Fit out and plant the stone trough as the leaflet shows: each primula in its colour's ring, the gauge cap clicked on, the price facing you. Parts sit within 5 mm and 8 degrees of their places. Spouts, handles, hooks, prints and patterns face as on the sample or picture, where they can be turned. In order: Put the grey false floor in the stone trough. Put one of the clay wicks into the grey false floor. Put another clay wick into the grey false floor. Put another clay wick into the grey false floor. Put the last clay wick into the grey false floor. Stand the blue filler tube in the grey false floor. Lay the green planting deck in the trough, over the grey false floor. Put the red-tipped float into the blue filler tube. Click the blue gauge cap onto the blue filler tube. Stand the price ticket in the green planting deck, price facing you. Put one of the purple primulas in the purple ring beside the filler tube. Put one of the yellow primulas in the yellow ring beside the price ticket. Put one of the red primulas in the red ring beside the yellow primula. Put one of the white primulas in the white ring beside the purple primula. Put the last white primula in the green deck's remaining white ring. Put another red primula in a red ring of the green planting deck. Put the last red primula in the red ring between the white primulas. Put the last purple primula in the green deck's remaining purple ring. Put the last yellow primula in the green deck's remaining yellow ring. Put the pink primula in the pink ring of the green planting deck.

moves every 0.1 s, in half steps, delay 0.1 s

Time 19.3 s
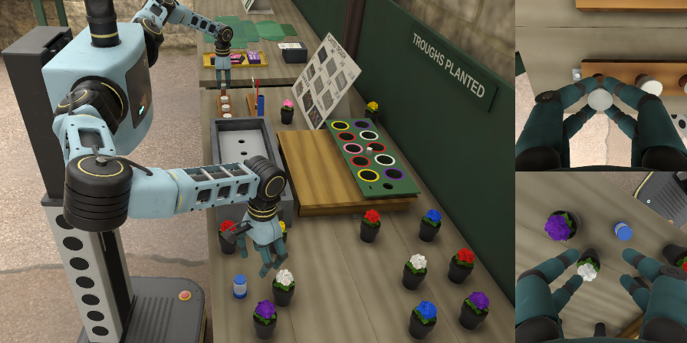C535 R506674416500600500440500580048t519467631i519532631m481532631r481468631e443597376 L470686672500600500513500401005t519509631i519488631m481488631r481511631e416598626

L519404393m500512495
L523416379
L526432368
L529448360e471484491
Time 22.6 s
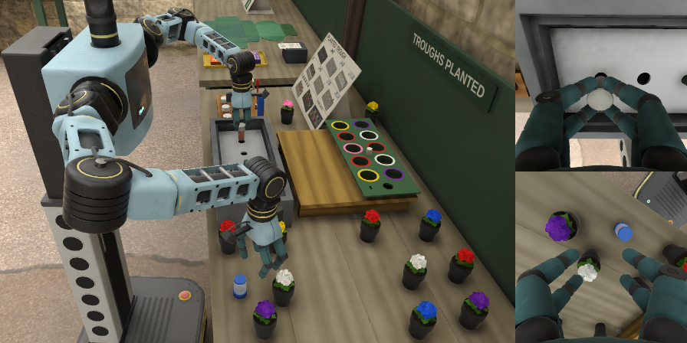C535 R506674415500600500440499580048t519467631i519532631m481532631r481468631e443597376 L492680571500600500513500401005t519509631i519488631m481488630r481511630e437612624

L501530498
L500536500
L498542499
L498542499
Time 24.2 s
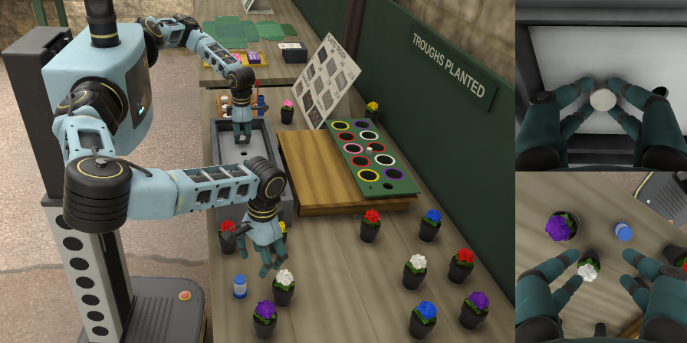C535 R506674415500600500440500580048t519467631i519532631m481532631r481468631e443597376 L492692571500600502513502401021t519519631i519481631m481481631r481518630e439617623

Lt500509500i500496500m500496500
Lm500499500
Lt500499500r500504501
Lt500496500r500503501
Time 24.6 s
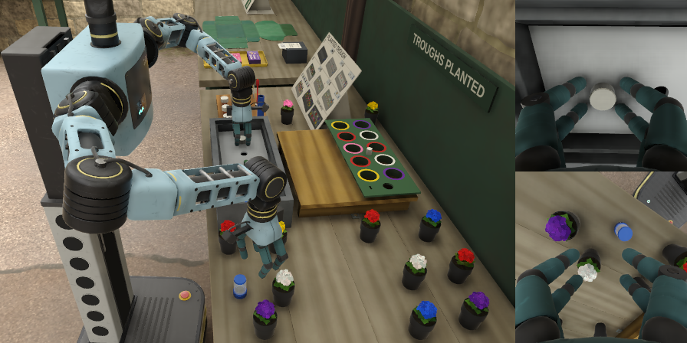C535 R506674415500600500440499580048t519467631i519532631m481532631r481468631e443597376 L492692571500600502513502401038t519529631i519475631m481475631r481526631e439617623

L498496499
L498490499r500502501
L498478499r500501501
L497456503r500498500
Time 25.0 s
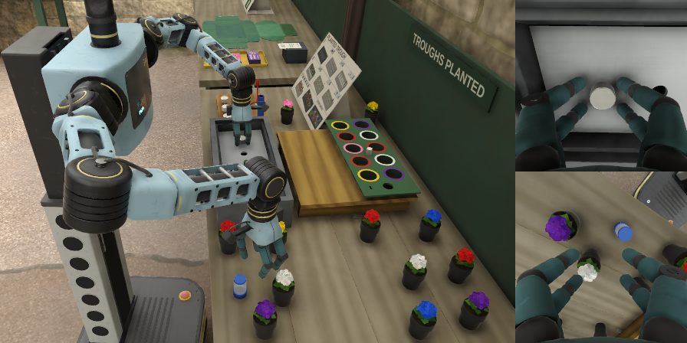C535 R506674415500600500440499580048t519467631i519532631m481532631r481468631e443597376 L492691571500600502513502401034t519525631i519475631m481475631r481529632e439617623

L495436511r500497499
L488426540
L481428574
L474446605r500499500
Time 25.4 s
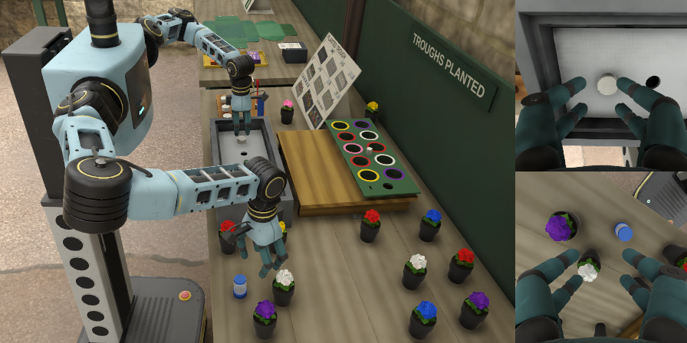C535 R506674415500600500440499580048t519467631i519532631m481532631r481468631e443597376 L491680576501600502513502401034t519525631i519475631m481475631r481526631e434610625

L470466623
L468486630499500502500e417432504
L467498634
L467508634
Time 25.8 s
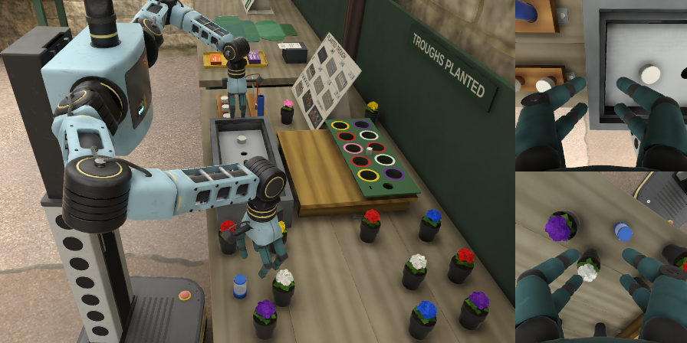C535 R506674415500600500440499580048t519467631i519532631m481532631r481468631e443597376 L486676596500600501513501401034t519525631i519475631m481475631r481525631e420597626

L467512634
L466516636500500500500
L466518636
L464520636
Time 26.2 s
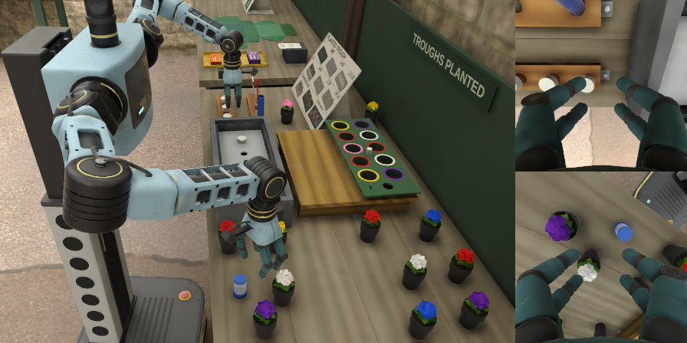C535 R506674415500600500440499580048t519467631i519532631m481532631r481468631e443597376 L481679618500600500513500401034t519525631i519475631m481475631r481525631e412591625

L465520634
L465522634e492506500
L466526632
L468532624
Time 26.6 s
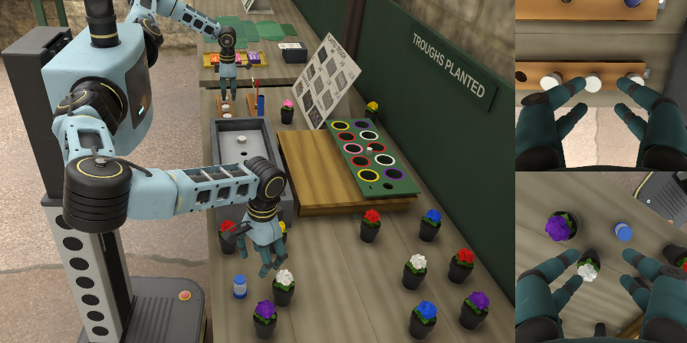C535 R506674415500600500440499580048t519467631i519532631m481532631r481468631e443598376 L476682637500600500513500401034t519525631i519475631m481475631r481525631e410590625

L472536611
L479538581
L485536554
L492524527
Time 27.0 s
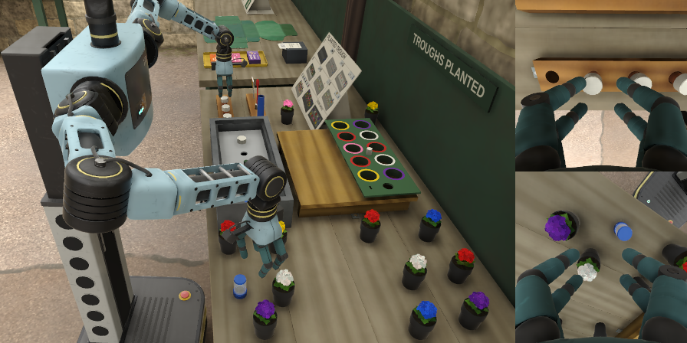C535 R506674416500600500440500580048t519467631i519532631m481532631r481468631e443598376 L472689655500600500513500401034t519525631i519475631m481475631r481525631e413594626

hold
L497504501500500500500
hold
hold
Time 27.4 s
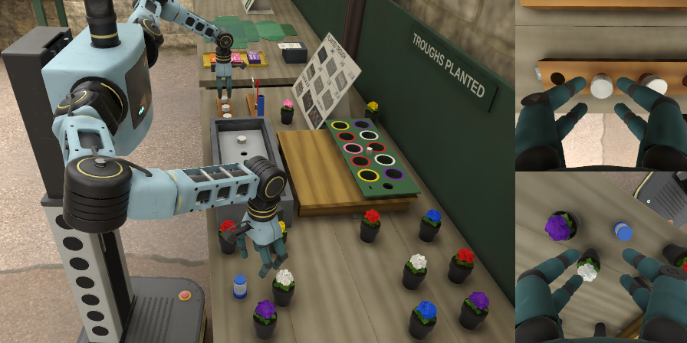C535 R506674416500600500440500580048t519467631i519532631m481532631r481468631e443598376 L472690656500600500513500401034t519525631i519475631m481475631r481525631e414595626

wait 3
L499498497
hold
L499498497
hold
L499498497
hold
hold
L498508499t500496500i500505500m500505500r500495500
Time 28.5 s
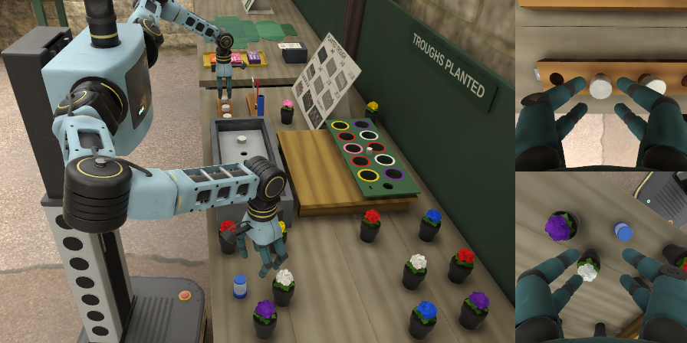C535 R506674416500600500440500580048t519467631i519532631m481532631r481468631e443598376 L472690656500600500513500401034t519525631i519475631m481475631r481525631e414595626

L498520499
L498528499t500496500i500505500m500505500r500495500
L498530499t500496500i500505500m500505500r500495500
L498524499t500496500i500505500m500505500r500495500
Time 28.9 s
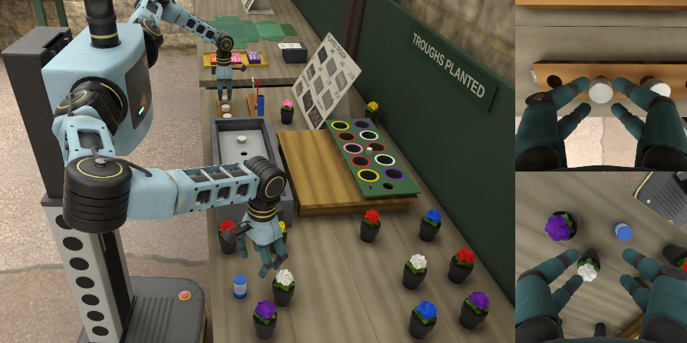C535 R506674416500600500440500580048t519467631i519532631m481532631r481468631e443598376 L472694656500600500513500401024t519520631i519480631m481480631r481520631e416597626

L498516499t500496500i500505500m500505500r500495500
Lt500496500i500505500m500505500r500495500
Lt500496500i500505500m500505500r500495500
Lt500496500i500505500m500505500r500495500
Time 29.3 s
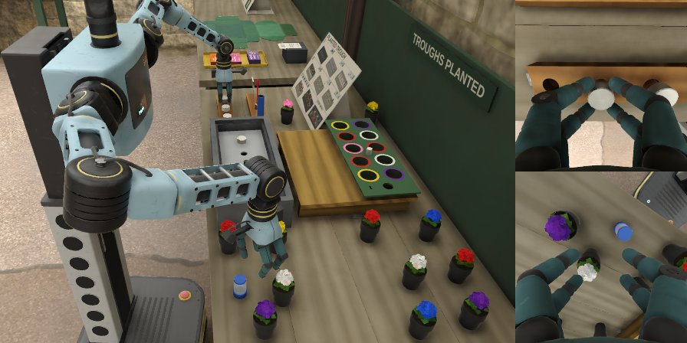C535 R506674416500600500440500580048t519467631i519532631m481532631r481468631e443598376 L472696656500600500513500401013t519515631i519486631m481486631r481514631e417598626

L499496497t500496500i500505500m500505500r500498500
L499482497t500496500i500499500m500501500r500501500
L499462496t500498499i500505498m500505498r500495498
L501436482t500496498i500510496m500509496r500489496
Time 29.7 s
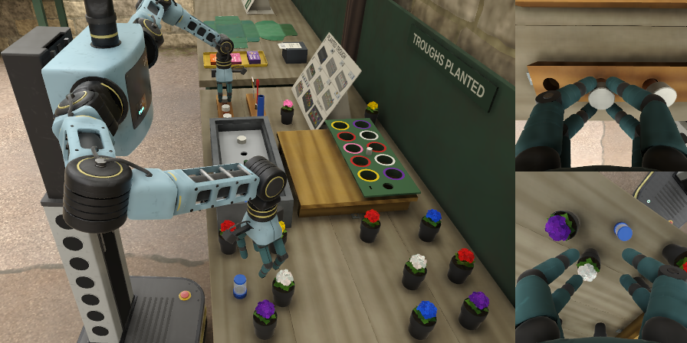C535 R506674416500600500440500580048t519467631i519532631m481532631r481468631e443598376 L472695656500600500513500401010t519513631i519487632m481487632r481514631e416597626

L505416462i500511496m500510496r500489496
L510404434t500495498r500490496
L515402410t500495498i500510496m500510496r500489496e458464487
L522410389t500494497i500511495m500511495r500488495e464472489
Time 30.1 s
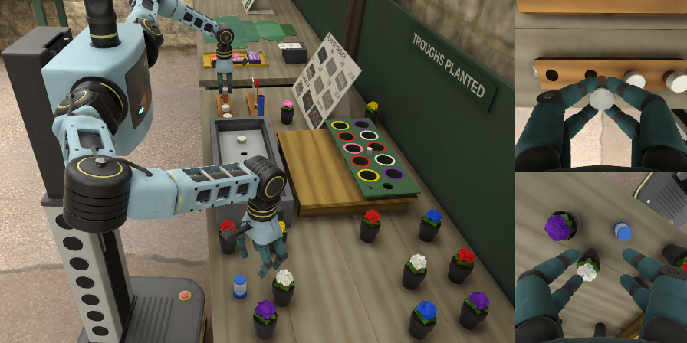C535 R506674416500600500440500580048t519467631i519532631m481532631r481468631e443598376 L474680648500600500513500401007t519512630i519489631m481489631r481512631e410590624

L525422378
L526438368r500488495
L526452362
L527466358
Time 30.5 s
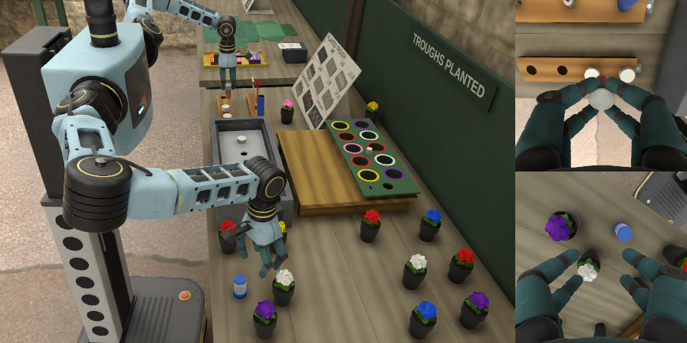C535 R506674416500600500440500580048t519467631i519532631m481532631r481468631e444597376 L478669628500600501513501401006t519512630i519490630m481490630r481511631e407587623

L528476356
L529484352
L529488352
L527492351
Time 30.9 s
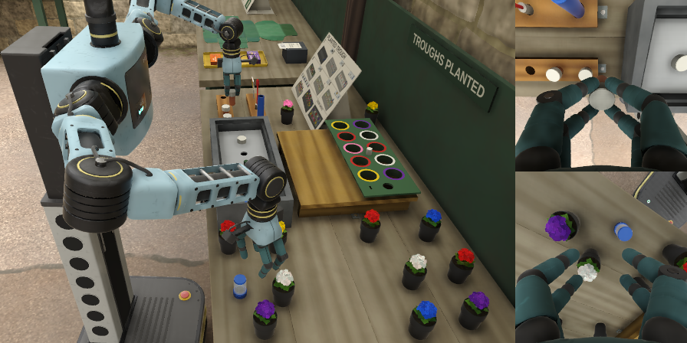C535 R506674415500600500440500580048t519467631i519532631m481532631r481468631e444597376 L483666604500600501513501401006t519512630i519490630m481490630r481511631e413591625

L527496353
L528500354
L528506354
L528516354
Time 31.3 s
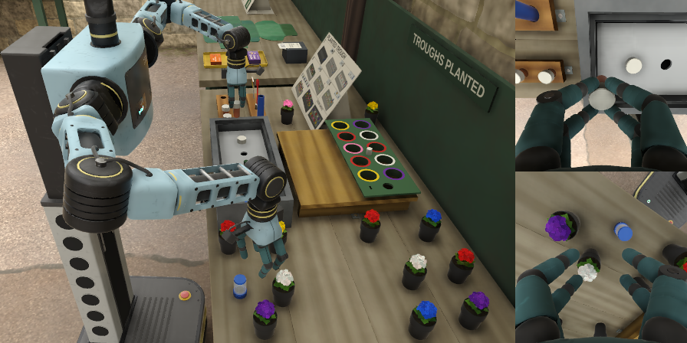C535 R506674415500600500440500580048t519467631i519532631m481532631r481468631e443597376 L488666581499600501513501401006t519512630i519490630m481490630r481511631e428603626

L527528358
L526544370e613594453
L520556387499500497500
L513558416
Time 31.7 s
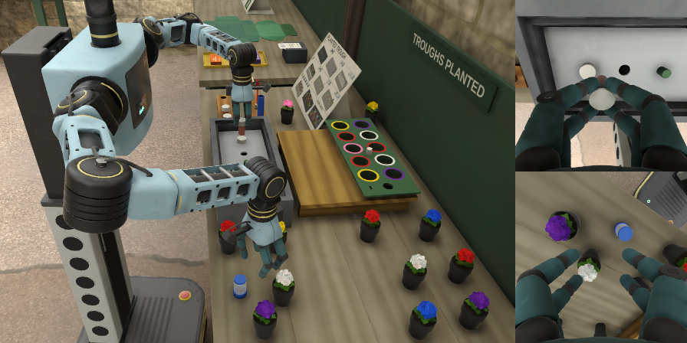C535 R506674415500600500440500580048t519467631i519532631m481532631r481468631e443597376 L493673560499600501513501401006t519512630i519490630m481490630r481511631e446619620

L508550446
L503534471
hold
hold
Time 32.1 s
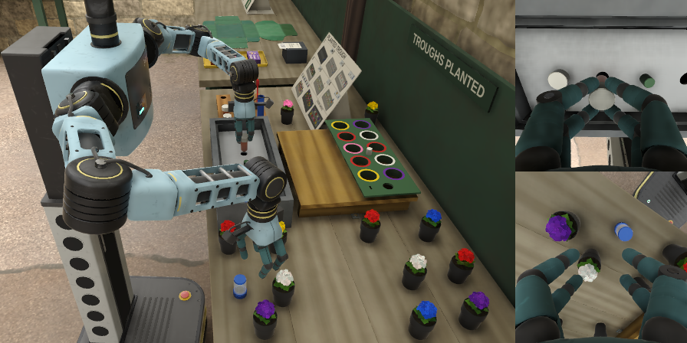C535 R506674415500600500440500580048t519467631i519532631m481532631r481468631e443597376 L494679553500600500513500401006t519512630i519490630m481490630r481511631e451624616

hold
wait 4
L497500503
hold
hold
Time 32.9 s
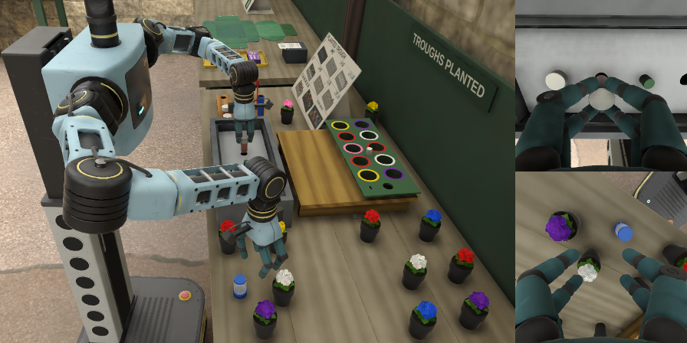C535 R506674415500600500440499580048t519467631i519532631m481532631r481468631e443597376 L494680553500600500513500401006t519512630i519490630m481490630r481511631e451624616

hold
hold
L499508502499500502500t499495498r500487494
L499518502499498504500
L500528500
